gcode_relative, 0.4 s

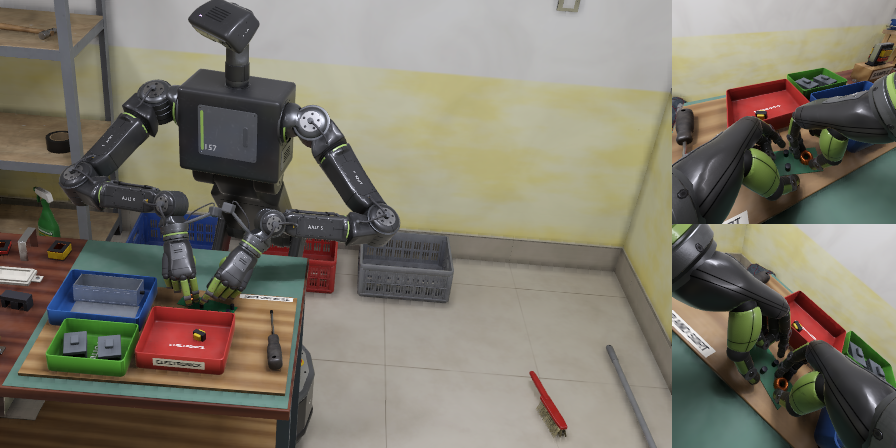R 478 43 27, -6 10 -99, 91 42 -1, 15, tips 14 33 124, 24 61 126, 7 65 125, -10 42 56, -22 41 52. L 473 82 42, 6 -57 -82, -100 -8 -1, 28, tips 15 -18 125, 15 -79 125, 6 -43 74, -10 -40 64, -21 -39 59. Base. Camera 1927 640 1165, -85 -15 -51, -22 97 7

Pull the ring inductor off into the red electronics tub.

T1 G91 G1 X0.0 Y0.0 Z0.0 A0.0 B0.0 C0.0 S0.0
T2 G91 G1 X8.6 Y8.5 Z0.1 A0.3 B0.5 C-9.5 S27.9
T2 M100 (index) 0.2 3.5 0.2
T2 M100 (ring) 0.0 0.0 1.2
